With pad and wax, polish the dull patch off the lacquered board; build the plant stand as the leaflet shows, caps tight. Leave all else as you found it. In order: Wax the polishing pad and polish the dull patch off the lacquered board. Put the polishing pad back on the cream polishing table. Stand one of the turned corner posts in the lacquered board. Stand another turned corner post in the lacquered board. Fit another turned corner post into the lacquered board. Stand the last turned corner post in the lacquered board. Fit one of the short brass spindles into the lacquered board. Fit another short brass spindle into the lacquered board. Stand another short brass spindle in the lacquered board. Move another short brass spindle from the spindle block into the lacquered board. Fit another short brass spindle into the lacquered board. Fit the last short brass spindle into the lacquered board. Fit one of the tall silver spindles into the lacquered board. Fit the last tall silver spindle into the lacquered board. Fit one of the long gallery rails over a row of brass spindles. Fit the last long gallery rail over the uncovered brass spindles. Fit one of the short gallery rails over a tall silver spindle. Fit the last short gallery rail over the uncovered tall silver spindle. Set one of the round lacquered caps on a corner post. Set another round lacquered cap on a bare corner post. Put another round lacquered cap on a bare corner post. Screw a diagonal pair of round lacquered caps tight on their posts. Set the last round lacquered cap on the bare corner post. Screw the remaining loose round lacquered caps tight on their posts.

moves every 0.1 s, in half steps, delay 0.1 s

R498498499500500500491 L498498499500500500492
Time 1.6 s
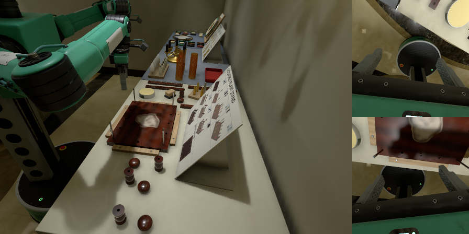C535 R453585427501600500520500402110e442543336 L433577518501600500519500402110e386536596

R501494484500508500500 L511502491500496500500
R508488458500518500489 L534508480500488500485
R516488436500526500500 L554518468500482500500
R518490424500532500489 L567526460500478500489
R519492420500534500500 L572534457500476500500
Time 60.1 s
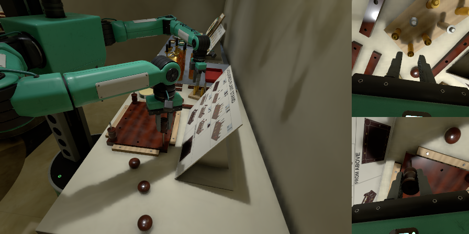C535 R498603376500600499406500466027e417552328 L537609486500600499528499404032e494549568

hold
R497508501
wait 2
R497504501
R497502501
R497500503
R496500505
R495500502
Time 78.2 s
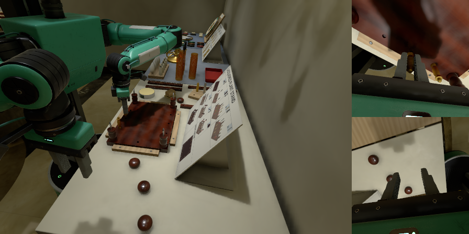C535 R454585314501600500402501521043e362549308 L453617418501600500528500404014e500552497

L499498502
L499498504
hold
hold
hold
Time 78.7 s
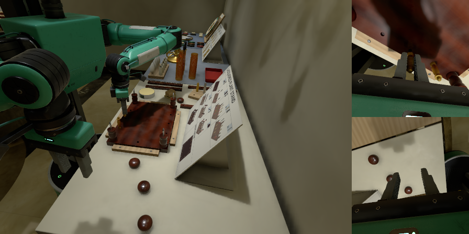C535 R454585314501600500402501521043e362549308 L453617418500600500528500404014e500552496

L501498504
hold
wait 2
L499502502
L499506502501500498500
L499508502
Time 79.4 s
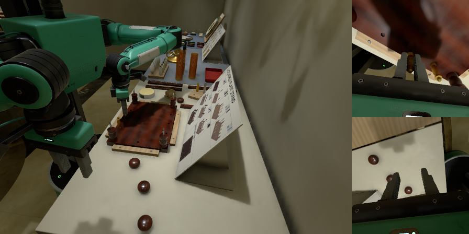C535 R454585314501600500402501521043e362549308 L453617418501600500528500404014e500553496

L499508502
L499508504
L499510504
L499510502
L499508502
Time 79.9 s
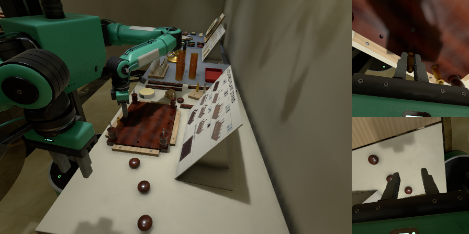C535 R454585314501600500402501521043e362549308 L453620418501600500528500404014e500554496

L499504502
hold
hold
L499500502500500500514
hold
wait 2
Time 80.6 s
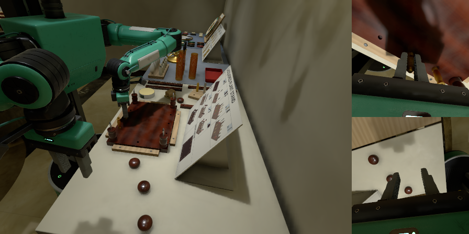C535 R454585314501600500402501521043e362549308 L453622418501600500528500404014e500555496

hold
hold
L499482504e500484500
L499454504
L506436508
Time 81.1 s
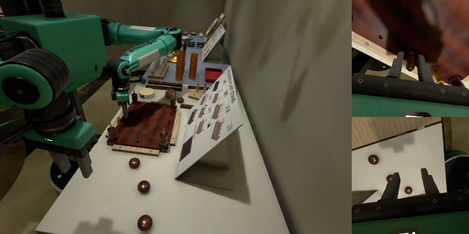C535 R454585314501600500402501521043e362549308 L453619418501600500528500404028e500554496

L515434518
L535446533
L558470554
L573488565
L576494569
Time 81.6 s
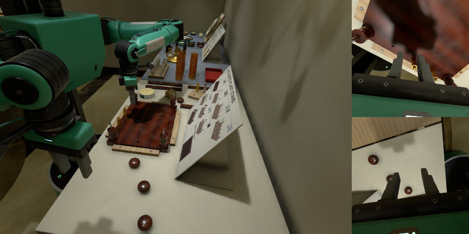C535 R454585314501600500402501521043e362548308 L463606427501600500528500404028e502546507

L576496569
L574496568500500500500e500502591
L574498568e495498587
L574498568
L574496568
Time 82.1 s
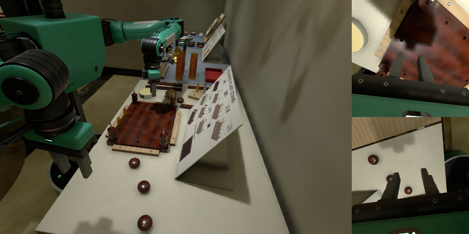C535 R454585314501600500402501521043e362549308 L483606445501600500528499404028e503547533

L573498570
L576500569500500500503
L574500568
L576500569e482502559
L574500568
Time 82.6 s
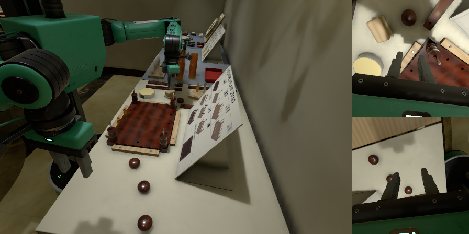C535 R454585314501600500402501521043e362549308 L504606463500600500528500404031e499550554

L574500568
L574502568
L574502568
L574502568e484502533
L573504565e486500527
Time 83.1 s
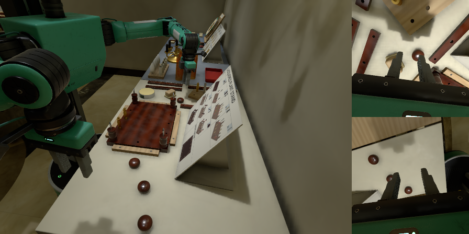C535 R454585314501600500402501521043e362549308 L525607482500600500528500404031e494551567

L566504561
L558506554
L549508547
L534508531
L514502513
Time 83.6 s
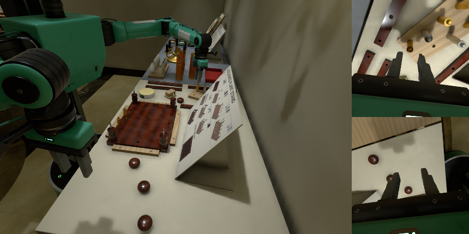C535 R454585314501600500402501521043e362549308 L541609496500600500528500404031e491552574

hold
hold
hold
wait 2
L498498499
hold
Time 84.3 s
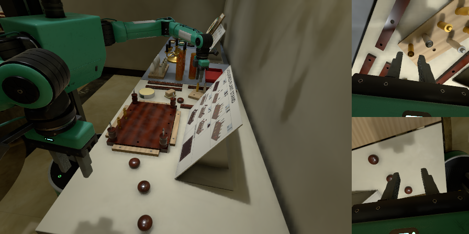C535 R454585314501600500402501521043e362549308 L542609497501600500528500404031e491553574

hold
hold
L497522501
L497544501
L500552500
L500548500e505516491
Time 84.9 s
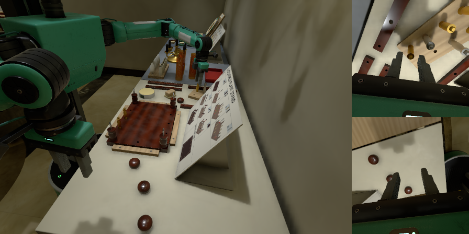C535 R454585314501600500402501521043e362549308 L542614497501600500528500404031e491555574

L497536501e505510493
L497522501e501506496
hold
L497502501
L497498501500500500469
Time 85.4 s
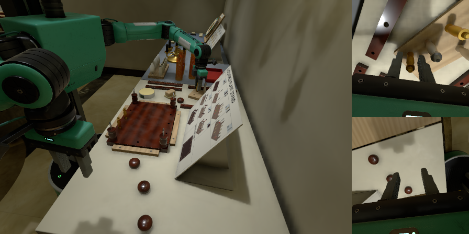C535 R454585314501600500402501521043e362549308 L542622497501600500528500404031e491557573

hold
hold
hold
L497494501
L496472499
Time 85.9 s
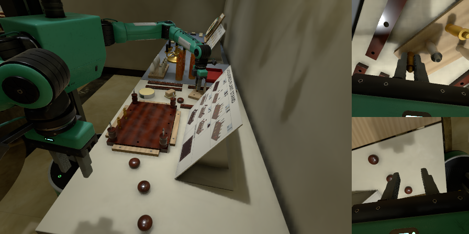C535 R454585314501600500402501521043e362549308 L542622497501600500528500404014e491557573

L489450494
L462454474
L433474456
L418490444e507490486
Re508498501 L414494443
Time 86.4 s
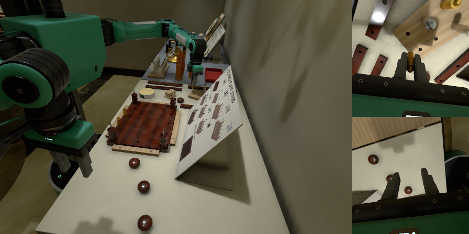C535 R454585314501600500402501521043e362549308 L532614490501600500528500404014e491555573

L414494443e514496471
L412496442
L414500443
L415496441
L414498443
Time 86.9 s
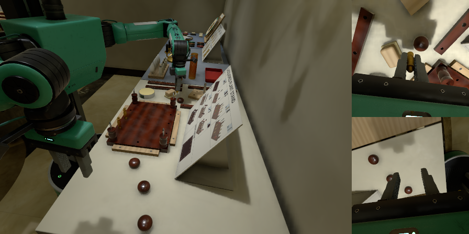C535 R454585314501600500402501521043e362550308 L509614473501600500528500404014e495553565

L412500442
L414500443e522498436
L414500443e521492433
L414500443
L416502443
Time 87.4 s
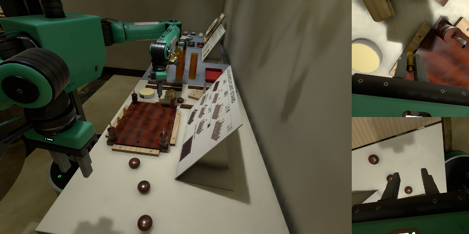C535 R454585314501600500402501521043e362549308 L485614457501600500528500404014e501552549

L416500443
L415504445
L419504446
L424504450
L436508459
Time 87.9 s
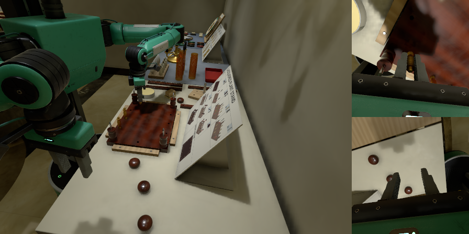C535 R454585314501600500402501521043e362549308 L463615441501600500528500404014e504553525

L448510467e496506439
L472506484e499500468
L491500497
hold
hold
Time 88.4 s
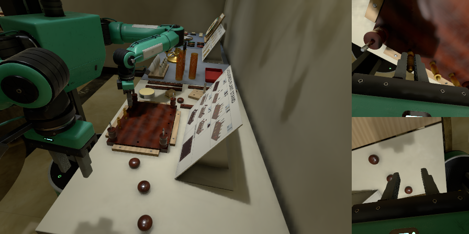C535 R454585314501600500402501521043e362548308 L454617435501600500528500404014e503553512

hold
hold
hold
L501496504
hold
hold
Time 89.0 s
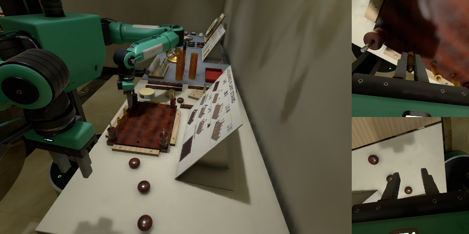C535 R454585314501600500402501521043e362548308 L455617435501600500528500404014e503554513

hold
L499502502
L499506502
L499510504
L499510504
L499508502
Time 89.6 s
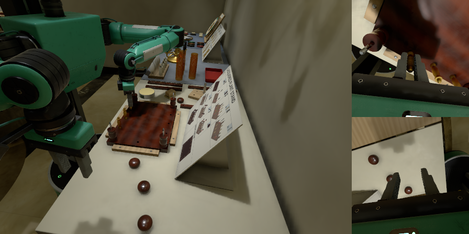C535 R454585314501600500402501521043e362548308 L455618435501600500528500404014e503555513

L499508502
L497510501
L499510502501500498500
hold
hold
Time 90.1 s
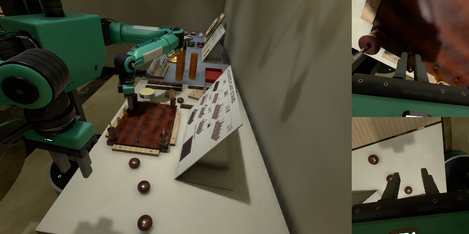C535 R454585314501600500402501521043e362548308 L455621435501600500528500404014e503556512

hold
L499500502498500499514
hold
L499498502500500500500
hold
hold
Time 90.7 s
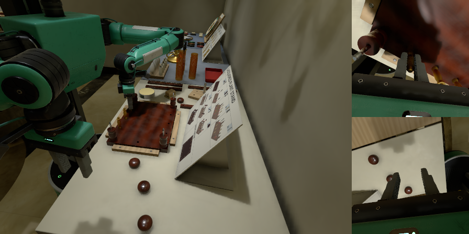C535 R454585314501600500402501521043e362548308 L455622435501600500528500404014e503556512

hold
hold
hold
L499484504
L499456504
L505432504
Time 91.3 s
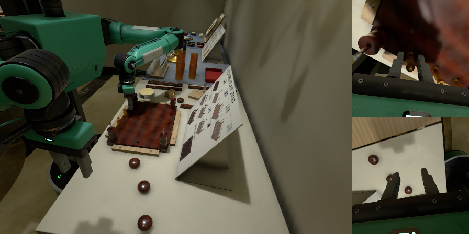C535 R454585314501600500402501521043e362548308 L455620435501600500528500404028e503556512

L516422508
L541434516
L572458525
L591476532e501492570
L596484533e499494570
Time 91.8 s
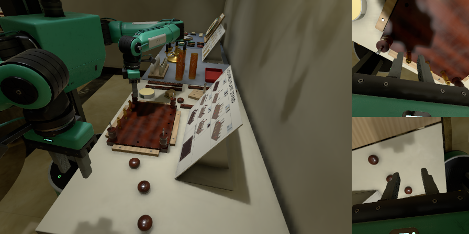C535 R453585314501600500402501521043e362548308 L464604438501600500528500404028e503547521

L594490533e497498563
L595492531
L595494531
L596494533
L596496533
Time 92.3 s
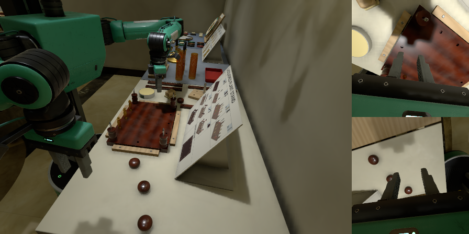C535 R454585314501600500402501521043e361548308 L490601447501600500528500404028e503547538

L596498533
L594500533500500500503
L596500533e497502516
L594500533e497502514
L597500532e499500504
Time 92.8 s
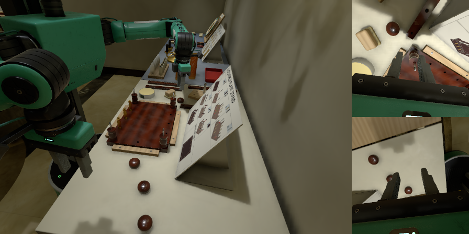C535 R454585314501600500402501521043e361548308 L517601455500600500527500404031e501549546

L595504531
L595504531
L594506533
L594508533
L591510530
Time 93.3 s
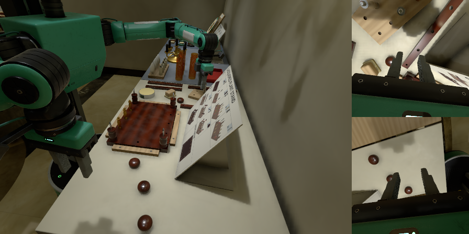C535 R454585314501600500402501521043e362548308 L543603464500600500528500404031e501550546

L586514528e507508468
L574520524499500497500e507506467
L557524520
L536522512
L515508505
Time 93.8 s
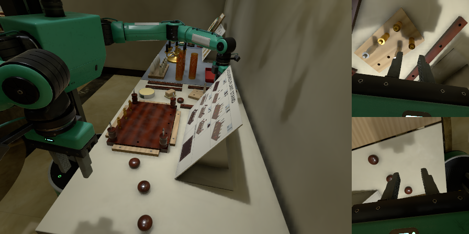C535 R454585314501600500402501521043e361548308 L565608471500600500528500404031e503552539

L501500503
hold
hold
hold
L497522501
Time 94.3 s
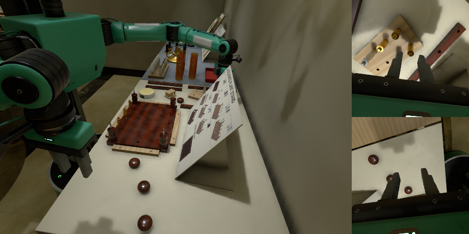C535 R454585314501600500402501521043e361548308 L567609471501600500528500404031e503553538

L497544501
L499552502
L500546500
L497536501
L497522501
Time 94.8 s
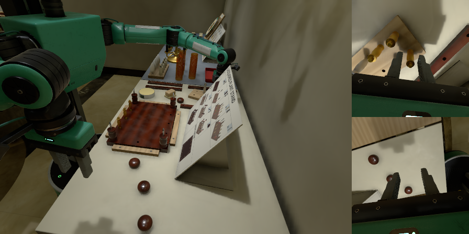C535 R454585314501600500402501521043e361548308 L567620471501600500528500404031e503558538

hold
L499500502
L499498502500500500469
hold
hold
